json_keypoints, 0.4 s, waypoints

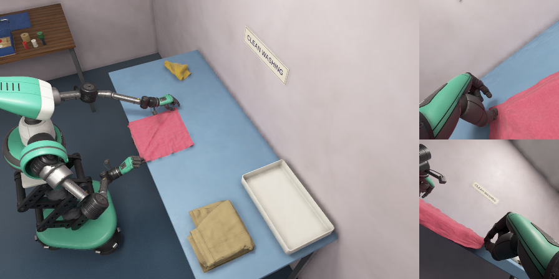R 491 -157 811, 91 0 -42, 42 0 91, 0, tips 13 43 122, 17 51 123, 6 45 63, -10 43 56, -22 42 51. L 818 163 825, 55 0 -84, -84 -1 -55, 14, tips 15 -26 124, 15 -67 125, 6 -44 75, -10 -40 66, -21 -39 59. Base. Camera 356 -1274 2320, 28 57 -77, 91 -42 2
{"right": {"points": [382.2, -157.1, 861.9, 486.6, -156.6, 801.9, 495.1, -156.7, 820.1], "thumb": [12.6, 43.3, 121.6], "index": [17.4, 51.2, 123.5], "middle": [6.4, 45.0, 62.9], "ring": [-10.4, 42.6, 55.8], "little": [-22.0, 41.8, 50.9]}, "left": {"points": [752.2, 162.9, 925.7, 803.7, 162.6, 816.0, 832.3, 162.8, 834.7], "thumb": [14.9, -26.3, 124.1], "index": [15.3, -67.0, 125.4], "middle": [6.4, -44.0, 74.5], "ring": [-9.8, -40.3, 66.1], "little": [-21.0, -39.0, 59.4]}, "base": [0.0, 0.0, 0.000]}

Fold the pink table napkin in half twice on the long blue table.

{"right": {"points": [382.6, -156.4, 860.9, 487.4, -156.5, 801.6, 495.8, -156.6, 819.8], "thumb": [18.9, 69.2, 108.3], "index": [22.2, 25.1, 108.0], "middle": [6.4, 45.0, 62.7], "ring": [-10.6, 42.5, 56.1], "little": [-21.5, 41.7, 50.8]}, "left": {"points": [735.2, 163.6, 948.2, 782.9, 163.6, 835.9, 819.4, 163.8, 859.9], "thumb": [14.7, -20.3, 124.8], "index": [15.3, -69.1, 125.4], "middle": [5.9, -43.9, 73.8], "ring": [-10.1, -40.5, 66.2], "little": [-20.7, -39.1, 60.1]}, "base": [-0.2, 0.1, 0.000]}
